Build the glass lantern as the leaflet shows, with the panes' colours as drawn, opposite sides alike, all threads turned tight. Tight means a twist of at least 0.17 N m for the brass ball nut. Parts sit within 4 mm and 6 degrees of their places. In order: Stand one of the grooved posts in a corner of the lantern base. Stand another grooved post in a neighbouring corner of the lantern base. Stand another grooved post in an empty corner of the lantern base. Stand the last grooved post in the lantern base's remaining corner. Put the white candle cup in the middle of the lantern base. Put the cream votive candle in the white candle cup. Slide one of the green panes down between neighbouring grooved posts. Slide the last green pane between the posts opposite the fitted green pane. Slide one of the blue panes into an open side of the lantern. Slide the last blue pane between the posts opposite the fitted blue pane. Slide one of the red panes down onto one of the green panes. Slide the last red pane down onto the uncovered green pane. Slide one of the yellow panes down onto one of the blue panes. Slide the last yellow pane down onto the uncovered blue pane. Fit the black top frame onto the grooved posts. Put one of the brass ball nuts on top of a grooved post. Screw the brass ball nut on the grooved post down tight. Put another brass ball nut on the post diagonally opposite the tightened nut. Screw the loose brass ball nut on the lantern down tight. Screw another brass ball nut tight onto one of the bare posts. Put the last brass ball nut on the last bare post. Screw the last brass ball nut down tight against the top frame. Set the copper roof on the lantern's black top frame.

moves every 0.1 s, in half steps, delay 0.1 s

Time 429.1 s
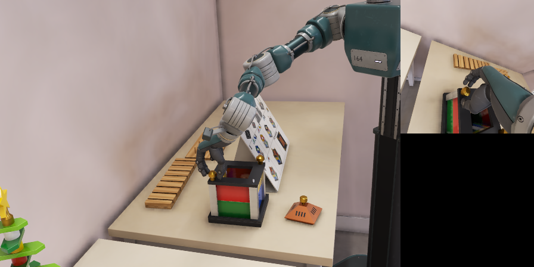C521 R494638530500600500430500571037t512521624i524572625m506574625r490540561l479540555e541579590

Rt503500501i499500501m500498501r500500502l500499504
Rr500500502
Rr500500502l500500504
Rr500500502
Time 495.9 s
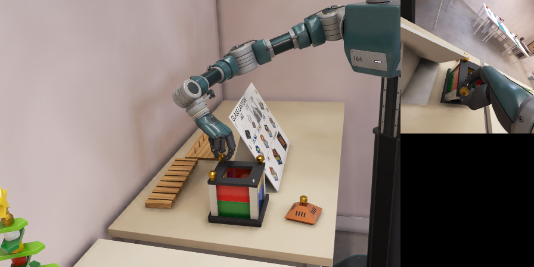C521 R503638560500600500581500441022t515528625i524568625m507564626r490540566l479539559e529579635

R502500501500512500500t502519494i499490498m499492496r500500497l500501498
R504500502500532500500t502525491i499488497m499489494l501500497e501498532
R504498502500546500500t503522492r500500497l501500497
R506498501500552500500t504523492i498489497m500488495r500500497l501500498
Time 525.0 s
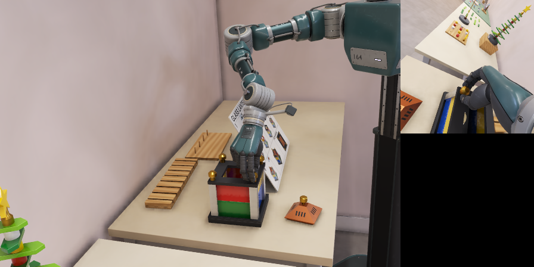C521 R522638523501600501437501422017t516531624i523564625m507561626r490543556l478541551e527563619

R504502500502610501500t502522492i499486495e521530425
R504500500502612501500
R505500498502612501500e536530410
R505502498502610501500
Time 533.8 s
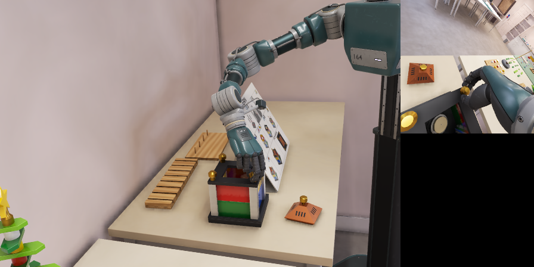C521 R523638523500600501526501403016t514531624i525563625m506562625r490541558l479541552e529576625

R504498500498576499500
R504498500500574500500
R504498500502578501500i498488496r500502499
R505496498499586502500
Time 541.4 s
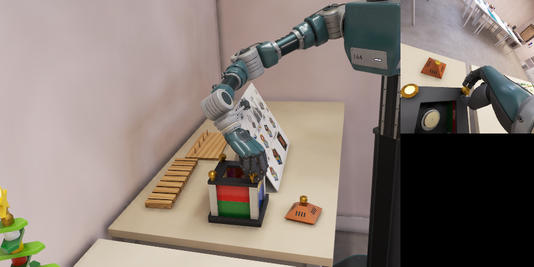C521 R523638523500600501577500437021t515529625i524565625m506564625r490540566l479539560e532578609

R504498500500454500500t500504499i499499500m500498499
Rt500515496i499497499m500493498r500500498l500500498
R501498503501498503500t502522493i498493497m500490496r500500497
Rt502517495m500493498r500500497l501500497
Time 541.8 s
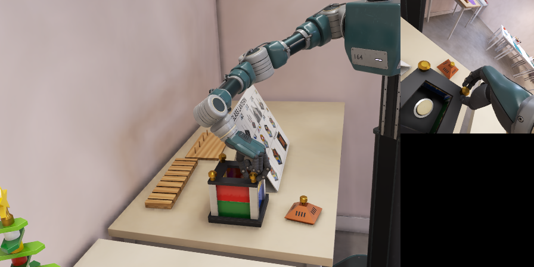C521 R523638522501600500596499471018t515530625i524564625m506563625r490540565l479539559e537576595

R504498500502520501500t502519494i499491497m499491497r500500497
R504498502502560501500m499491496r500500497l501500498e472510571
R504498502499592502500t502521493i499491497m499491496r500500497l500500498
R503498504497604501500t502522492i498490497m500491496r500500497l500500498e467506614
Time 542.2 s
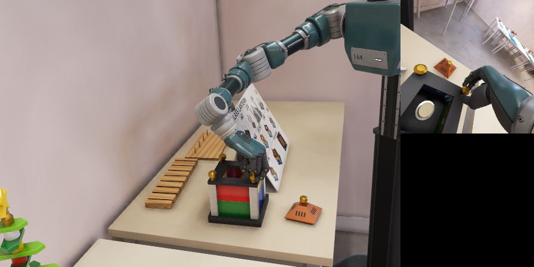C521 R523638522500600501584501446017t515531624i524564625m506562625r490540561l479540556e532577608

R504496502498602499500r500500497l500500498
R504496500498590499500m500490496l500501498
R504498500500578500500t504521493r500501498l500501498
R504498500500574500500
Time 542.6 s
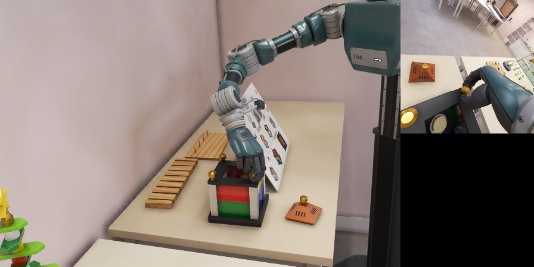C521 R523638523500600501530501405017t514532624i524564625m506563625r491540558l479540553e529575625

R504498500500572500500e496492521
R504498500499570502500r499501499l500501499
R504498500499572502500
R504498500500580500500
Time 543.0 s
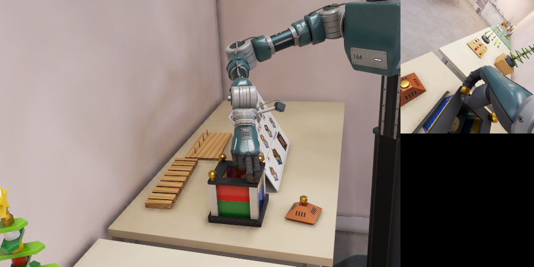C521 R523638523500600501478501402017t515532624i524564625m506563625r490541557l478541552e528575628

R504498497500588500500m500489495r500502499
R504498497502598501500
R504498497502606501500e520530431
R504498497501610503500
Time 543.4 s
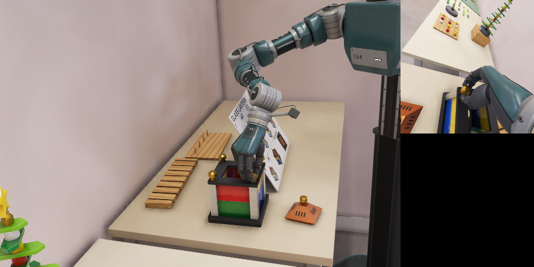C521 R523638523501600500429501430017t515532624i524564625m506563625r490543556l478542551e530580623

R504498497501612503500
R501498498502612501500e540524401
R501498498502610501500t503519493i499490497m499490496
R503498499504580502500t501509498i499496499m500496499
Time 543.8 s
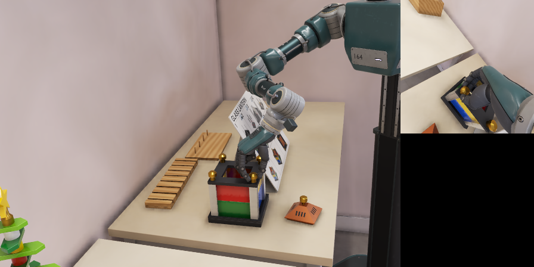C521 R523638523501600499401501512017t515531624i524564625m506562624r490543556l478542551e539587601

R503498499502538501500t500501500i500501500m500501500
R502498501502480501500t500499500i500501500
R502498501502426501500t501499500i500502500m500502500e466482557
R499498502502398501500t501498500i500502500m500502500
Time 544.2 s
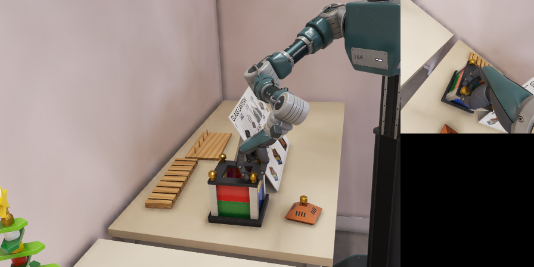C521 R523638522500600500403500523021t515529625i524566625m506564625r490543556l478542551e539587602

R501498503500390500500t500497500i500504500m500503500
R502500501500388500500t500495499m500504500r500498504l500499501e463470591
R503498499500390500500i500501500l500498505
R503498499500396500500t500498500r500498507l500499504
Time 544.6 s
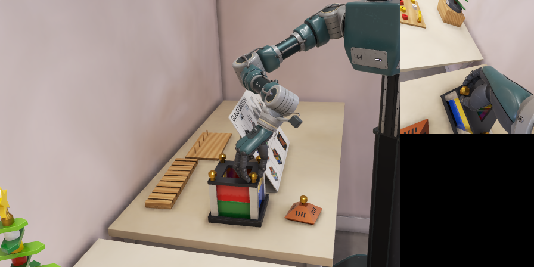C521 R523638523500600501416501446029t515525624i524569625m506568625r490542558l478541552e531581620

R503498499498402499500r500500504e482460547
R500500500498408499500r500500503l501500502e482448529
R498498499498420499500r500500502
R498498499498428499500r500500502l500500502
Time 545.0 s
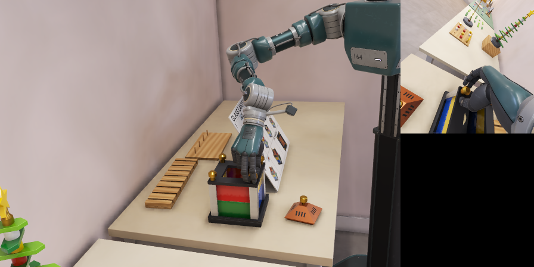C521 R523639523500600502471502404030t515524625i524569625m506569625r490541563l478540556e528572627

R500498500497432501500i500501500r500500502l500500502
R501498498499432502500
R501498498500430500500r500499501
R502498496500426500500t500504500i500498500m500498500l501499501e515536458
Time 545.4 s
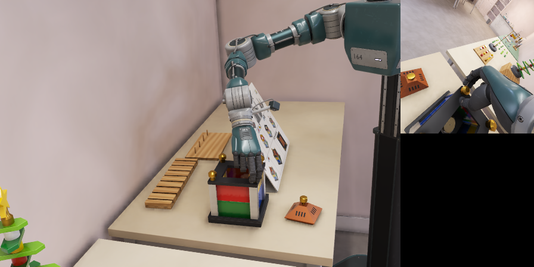C521 R523638523499600501521501402031t515524625i524569625m506569625r490541566l478540559e528573624

R504500497500412500500t500506500i500496500m500496500e524546436
R504500500500398500500i500496500m500496500
R504500500500392500500t500505500i500496500m500496500
R504500497500396500500t500505500i500495500m500496500
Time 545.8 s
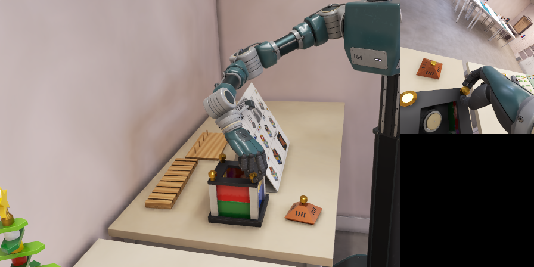C521 R523638523500600500577500436022t515529625i524566625m506566625r490540566l479539559e533578606

R505498498502432501500t500503499i500499500m500499500
Rt500512496i499496498m500497498r500501498l500500499
R503498504501494503500t501521492i498493497m500493496r500500497l500500497
Rt501524491i498491497m500492496r500500497
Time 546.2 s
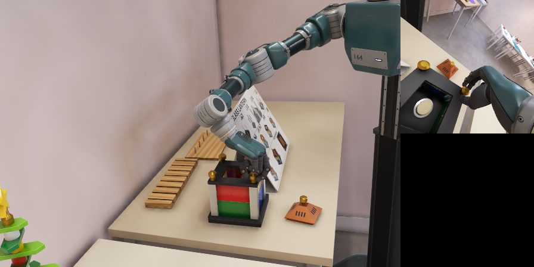C521 R523638522501600500596499471018t515530624i524564625m506563624r490540565l479539559e537577595

Rt502522492i499490497m500491497r500500497l501500497
R506496501502506501500r500500497
R504496502502542501500r500500497l501501498
R504498502502582501500r500500497l500500498e465514597
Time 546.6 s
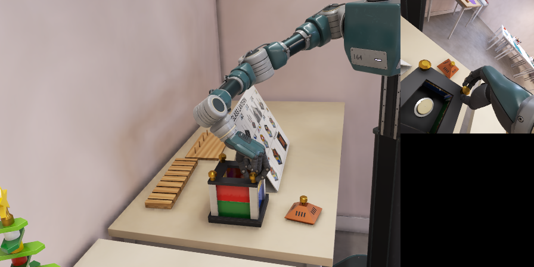C521 R523638522501600500595499467017t515531624i524563625m506562624r490540561l479539555e536578599

R503496504501604503500
R504496502500606500500t503522492r500501497l500500498
R504496500498598499500
R504496500499586502500
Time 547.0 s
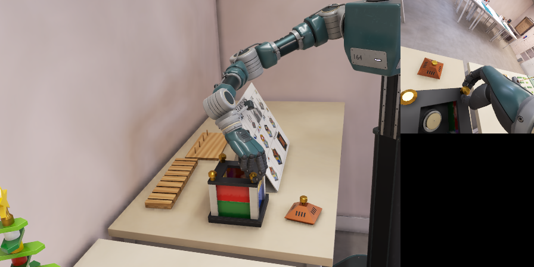C521 R523639523500600501550501413017t514531624i524564625m507563625r491540558l479539553e530579621

R504496500499578502500t505522492r499501499l500501499
R503496499500576500500
R504496500500574500500
R504498500499574502500r500502499l500501499
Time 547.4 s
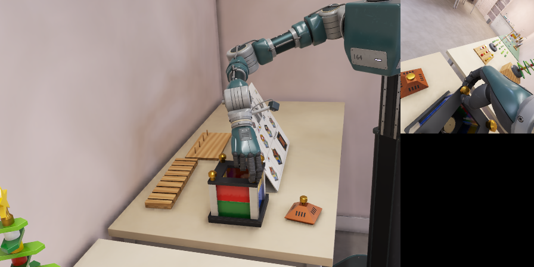C521 R523639523500600501501501400017t515531624i524564625m507563625r490541557l479540552e529577627

R504498500499580502500
R505496498499588502500
R504496497499596502500
R504496497499604502500
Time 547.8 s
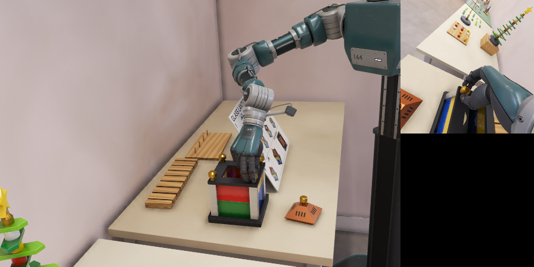C521 R523639523500600501439501421017t515532624i524564625m507563625r490543556l478541551e531583624

R504496497500610500500
R502498496500612500500e532524408
R502496496501612503500
R501496498501610503500
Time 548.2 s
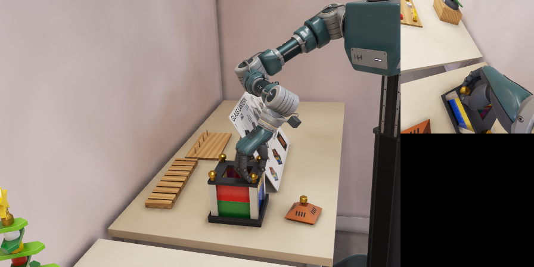C521 R523639523501600500401501488017t515531624i524564625m507563624r490543556l478541551e538589606

R501496498501588503500t502511497i499495499m499495498
R501496498502548501500t500501500i500501500m500499500
R500496500501492503500t500499500m500501500e494492503
R500498500499436502500t501499500i500502500m501502500
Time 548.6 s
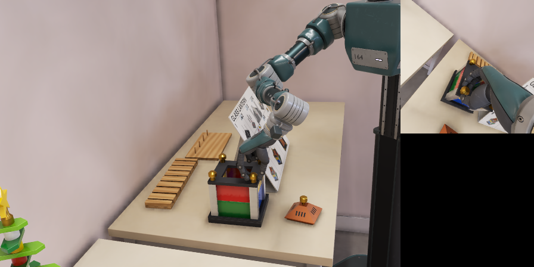C521 R524638523501600501407500537019t515530625i524565625m506563625r490543556l478541551e543591598

R500498500499402502500t501499500i500502500m500502500
R502498501500390500500t500498500i500503500m500502500e455474594
R502498501500388500500t499497499m500503500
R502498501500388500500i500501500
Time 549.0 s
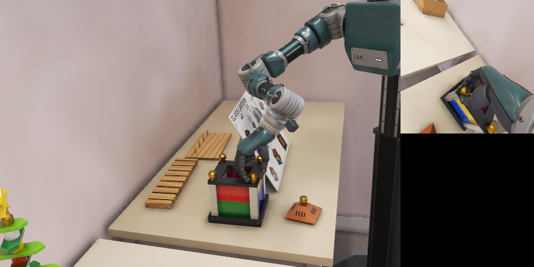C521 R523638523500600501405500468025t516527625i524568625m506566625r490543556l478541551e534586616

R503498499497392501500t500497500m500502500r500499502l501498502e475466573
R503496499497400501500r500498506l500498505
R501498498498408499500i499501500r500499504l500499504e481452533
R501498498498416499500m500501500r500497504l500500503
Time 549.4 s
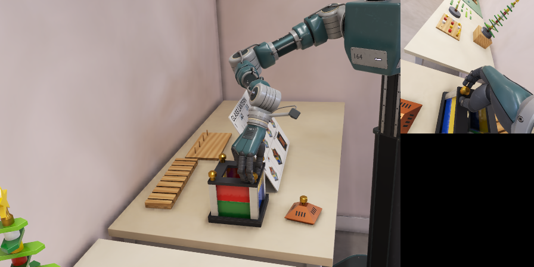C521 R523639523500600501453501411029t515524624i524568625m506568625r490541560l478539554e529578627

R499496497498424499500r500498504l500501503
R500498500498426499500t500501500
R501498498498426499500l500500502
R503498499500426500500r500501502
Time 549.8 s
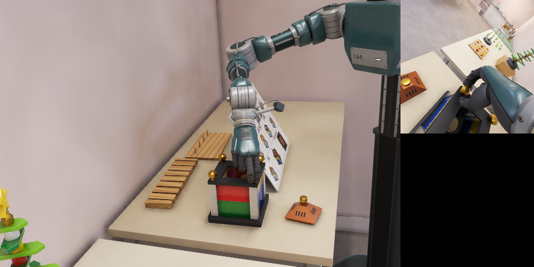C521 R523639523500600501502501400030t515524624i523569625m507569625r490539564l478540557e528574627

R504498497499424502500t499503500i500498500m500497500l501499502
R504498497499410502500t499505500i500497500m500496500e520528431
R503500499500396500500t500505500i500497500m500496500
R505502498501392498500t500505500i500497500m500496500
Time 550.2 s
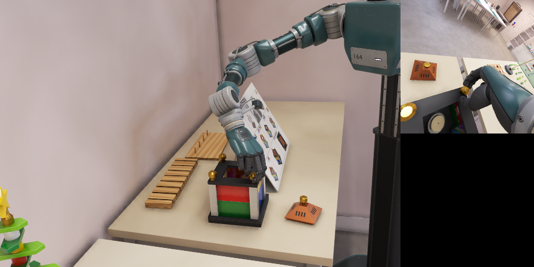C521 R523638523499600500565501424024t515528624i523567625m507566625r490540566l479539560e532579612

R504498497500400500500t500504500i500501500m500501500
R504498500502436501500t500501500i500501500m500501500
Rt501509497i500497499m500497499r500500499l500500499
R504498505501496503500t501518494i499492498m499491497r500500497l500500497
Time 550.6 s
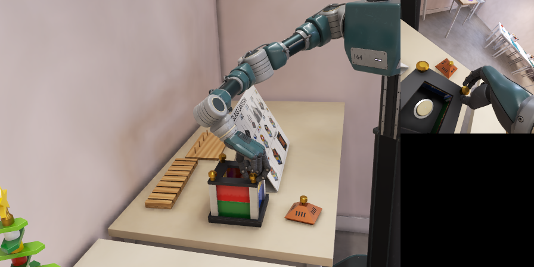C521 R523638522501600500596499471022t515529625i523567625m507566625r490540566l479539560e538577595

Rt502522492i499490497m499490496l501500497
Rr500500497
R504498500502508501500t503521492i499490497m500491496r500500497l501501498
R504498500502542501500m500491497l500500498
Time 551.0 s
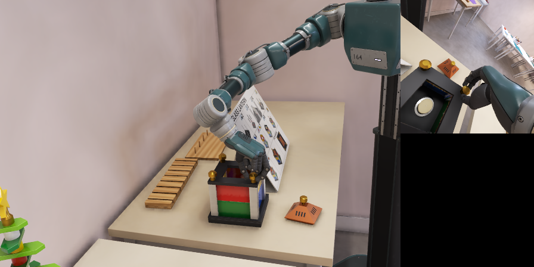C521 R523638522500600500596500471017t515532624i524565624m506563624r490540562l479539556e537577596

R504498502502582501500r500500497l500500498e467516598
R504496505500602500500l500500498
R505498503498604499500i498491498r500501497l500501498
R504496500498598499500
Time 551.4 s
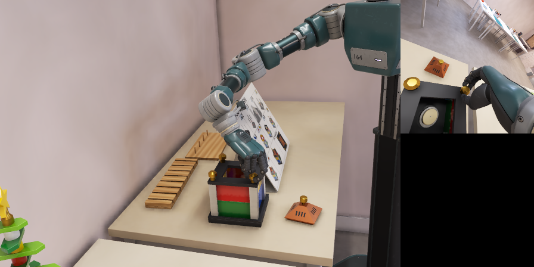C521 R523639523500600501564501423017t514532624i524564624m506563625r490540559l479540554e531580617

R504496500499588502500e486484561
R504498500499580502500t504520493i498490497r499501498l500501498
R504498500498578499500e496496529
R504498500500578500500
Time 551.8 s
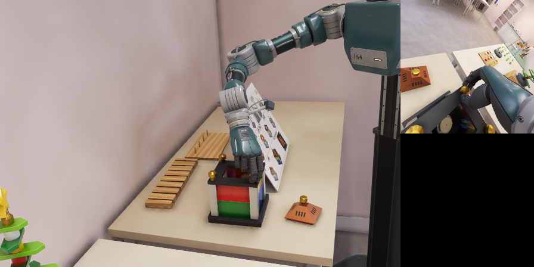C521 R523639523500600501507501400017t514532624i524565625m506563625r490541557l478541552e529578628

R503498499500578500500r500502499
R504498497499582502500
R504498497499590502500
R504498497499598502500
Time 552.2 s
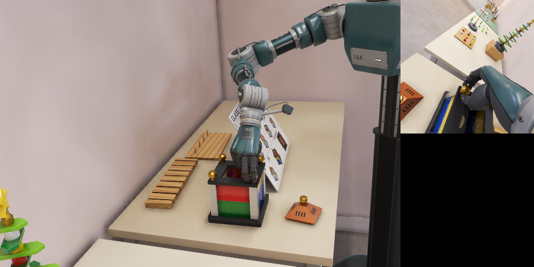C521 R523639523500600501450501413017t515532624i523565625m506563625r490543556l478541551e531582626

R504498497502606501500
R502498496502610501500e528528416
R502498496502610501500
R501498498501610503500
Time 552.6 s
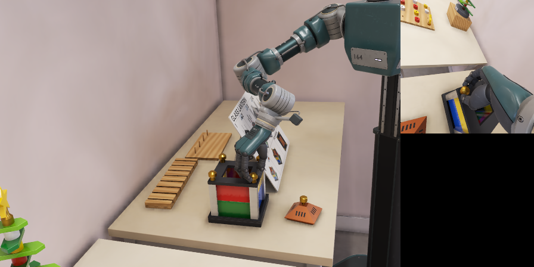C521 R523639523501600500404501472017t515532624i523564625m506562624r490543556l478541551e537589610

R501498498502610501500t504519493i499491497m500493497e547514402
R501498498502580501500t502509498i499496499m500497499
R500498500502538501500t500499500i500501500m500501500
R500498500499480502500m500501500
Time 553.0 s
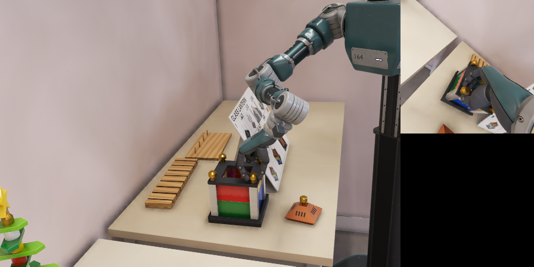C521 R524638523500600500407500536018t514531624i523564625m506563625r490543556l478541551e544592596

R500498500499428502500t501499500i500502500m500502500
R501498503500398500500t501499500i500503500m500502500e455480587
R501498503502390501500t500497500i500504500m500503500
R502498501500388500500i500501500
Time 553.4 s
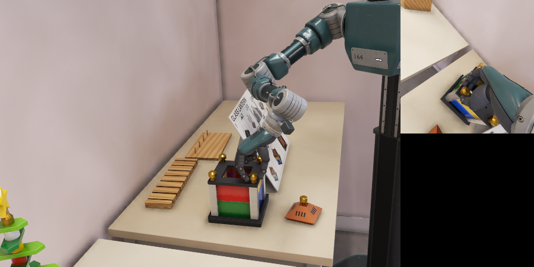C521 R523639523500600501401500484024t515528624i523567625m506566625r490543556l478541551e536588612

R503498499500388500500i500499500e469468585
R503498499497394501500t500498500i500499500m500501500r500498504l500500502
R503498499498402499500i500501500m500501500l500499503e479458550
R502500501498408499500m500501500r500498507l501498506e480452530
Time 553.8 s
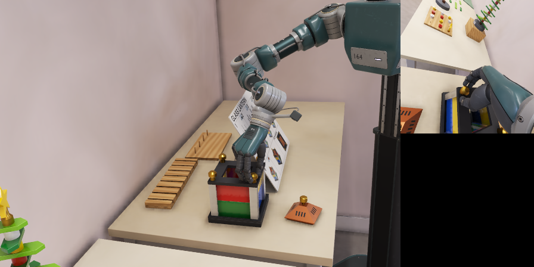C521 R523639523500600501442501419028t515525624i523568625m506568625r490542558l478541552e531581626

R501496498498416499500l500499504
R498496499498424499500r500500504l500500503
R499496497498426499500m501501501r500500502l500500502
R501498498498426499500r500500502
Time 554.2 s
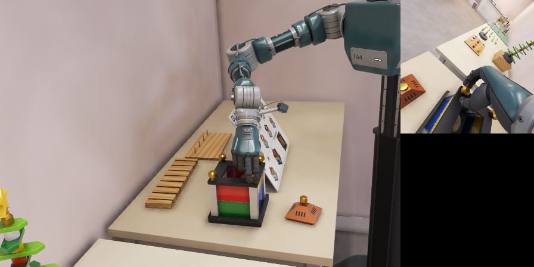C521 R523639523500600502491502400029t515524624i523569625m506569625r490541564l478540557e529576628

R504498497498426499500
R503498499499418502500t500505500i500497501m500495500r500500501l501499502
R503498499499406502500m500494500
R504500497500398500500t500505500i500496500m500494499
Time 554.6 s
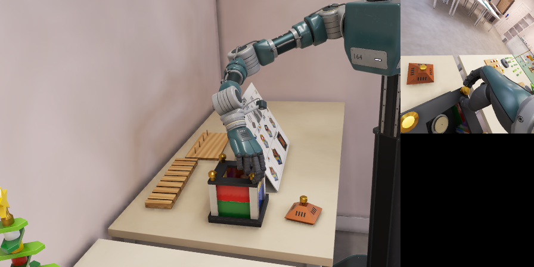C521 R523638523500600501553501415025t515527624i524568626m507567626r490540566l479539559e531579616

R504502497500394500500t500504500i500499499m500499499
R504500500500406500500t500504500
R506498501502446501500t501506498i500496499m500496499l500501499
R504496502501482503500t501514495i499492498m499492497r500500497l500500498
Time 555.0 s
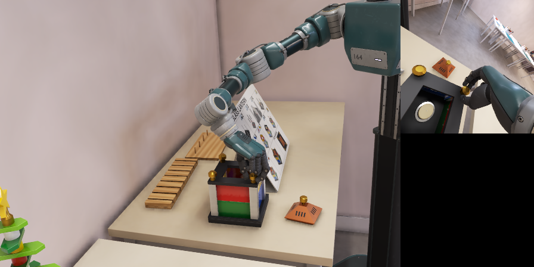C521 R523639522501600500593499464021t515529625i524566625m507565625r490540566l479539560e536577598

R503498504t502523492i499489497m499489496l501500497
Rt501518494i499492498m500492497r500500497l501500497
R504498502502514501500t501514496i499493499m500493498r500500497e493494510
R504498502502552501500t502516495i499493498m500492497r500500497l500500497
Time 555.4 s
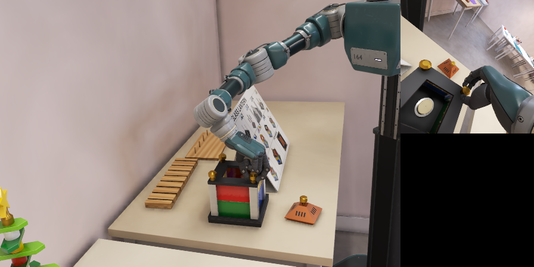C521 R523639522500600500596500471017t515531624i524563625m506563625r490540562l479539556e537576596

R502498501500586500500t502515495i499494498m500493497r500500497
R503498504499602502500r500500497l500501498
R504496502500604500500t502518494i498492498m500491497r500501497l500501498e477500601
R504496502498592499500t503519493i498490497m499489496
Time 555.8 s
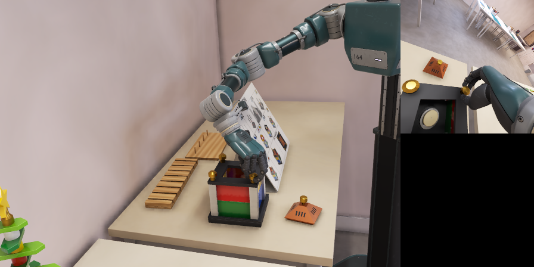C521 R523639523499600501561501421017t514531624i524564625m507563625r490540559l479540553e530578618

R503498499497580501500t504520493l500501498
R503498499499576502500r499501499
R503498499500574500500t503520493m500489495l500501499e496492525
R503498499500570500500
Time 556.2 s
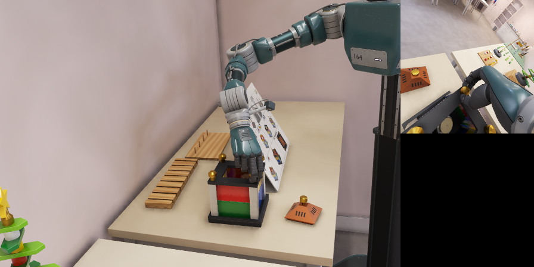C521 R523639523500600501506501400017t515531624i524563625m506563625r490542557l478541551e528575627

R504498500500570500500r500501499
R504498500500578500500
R503498499500588500500
R503498499500596500500
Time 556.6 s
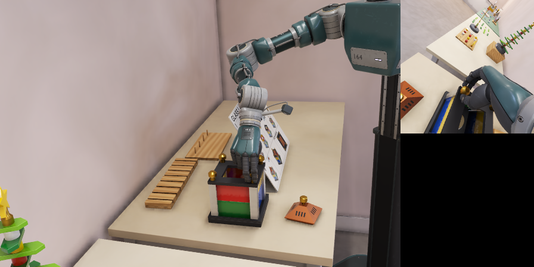C521 R523639523501600500453501412017t516531624i524563625m506563625r490542556l478541551e530579626

R503498499502604501500e519532438
R503498499502608501500
R503498499502610501500e532526408
R503498499502612501500
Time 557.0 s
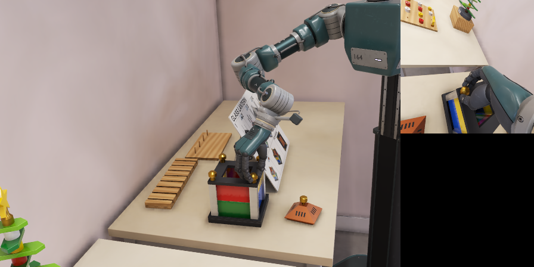C521 R523639523501600500409500459017t516531624i524563625m506562625r490542556l478541551e533585616

R503498499502612501500
R503498499502588501500t501511497i499495499m500495498e539510421
R503498499503546499500t500501500i500501500m500501500
R502498501503490499500t500499500i500501500
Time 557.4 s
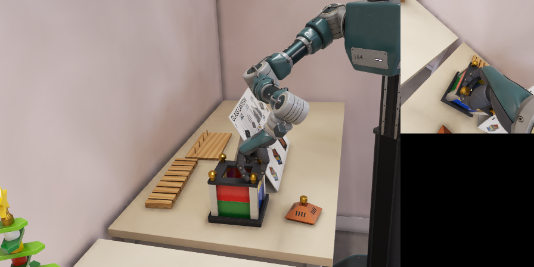C521 R523639523499600500407499536018t515530624i524563625m506563625r490542556l478541551e542589597

R502498501500436500500t501499500i500502500m500501500
R502498501500402500500t501499500i500502500m500502500
R503500504500390500500t500498500i500503500m500502500e456474592
R502500501500388500500t500497500m500503500
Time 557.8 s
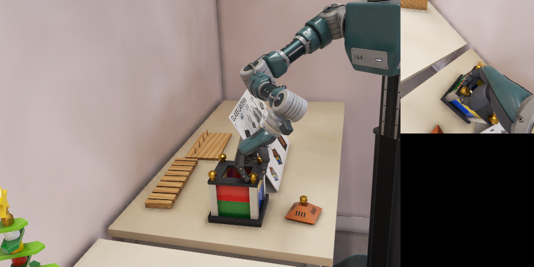C521 R523638523500600500401500488023t516528625i524566625m506565625r490542556l478541551e535586611

R502500501500388500500
R503498499500392500500i500501500m500502500r500498503l501498502e476466571
R503498499498400499500t499499500i500501500m500502500r500498506l501498505
R503498499498408499500i500501500r500498506l500498505e482450531
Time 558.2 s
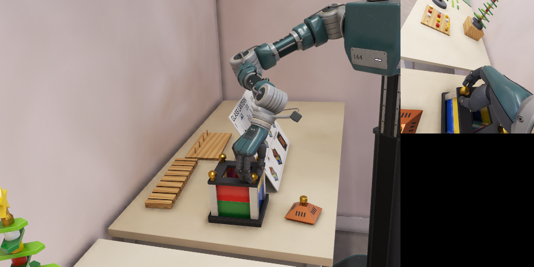C521 R523639523500600501439501421028t516525625i524568625m506568625r490541558l479540552e530579626

R503500499498418499500r500500503
R498496499498426499500r500500502l500500502
R500498500498428499500r500500502l501500502
R501498498500428500500r500500502
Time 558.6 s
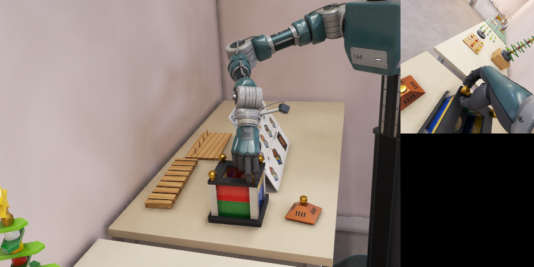C521 R523639523500600501494501400029t515525625i524569625m506569625r490540563l478539557e528573627

R504498497500428500500r500500502l501500502
R504496497498424499500t500503500i500498500m500498500r500500502l500500502e514534460
R504498497500410500500t500506500i500496500m500495500e524542433
R503502499500396500500i500496500
